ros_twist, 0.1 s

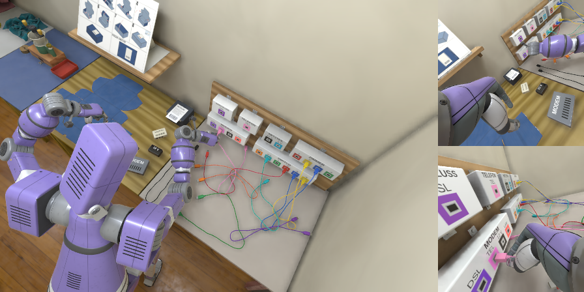R 694 -281 91, 74 -24 -63, -31 -95 0, 0, tips 12 42 123, 16 57 126, 6 45 63, -10 44 55. L 456 219 265, 0 -1 -100, -82 57 -1, 15, tips 15 -25 124, 15 -68 125, 6 -43 75, -10 -40 67. Base. Camera -61 -382 1251, 51 5 -86, 27 -96 10

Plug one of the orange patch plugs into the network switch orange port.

right_twist: {linear: {x: 0.021, y: 0.003, z: -0.006}, angular: {x: 0.00, y: 0.00, z: 0.00}}
right_gripper: {position: 0.000}
right_thumb: {thumb_x: 0.000, thumb_y: 0.000, thumb_z: 0.000}
right_index: {index_x: 0.000, index_y: 0.000, index_z: 0.000}
right_middle: {middle_x: 0.000, middle_y: 0.000, middle_z: 0.000}
right_ring: {ring_x: 0.000, ring_y: 0.000, ring_z: 0.000}
left_twist: {linear: {x: 0.000, y: 0.000, z: 0.000}, angular: {x: 0.00, y: 0.00, z: 0.00}}
left_gripper: {position: 0.016}
left_thumb: {thumb_x: 0.000, thumb_y: 0.000, thumb_z: 0.000}
left_index: {index_x: 0.000, index_y: 0.000, index_z: 0.000}
left_middle: {middle_x: 0.000, middle_y: 0.000, middle_z: 0.000}
left_ring: {ring_x: 0.000, ring_y: 0.000, ring_z: 0.000}
cmd_vel: {linear: {x: 0.000, y: 0.000}, angular: {z: 0.00}}
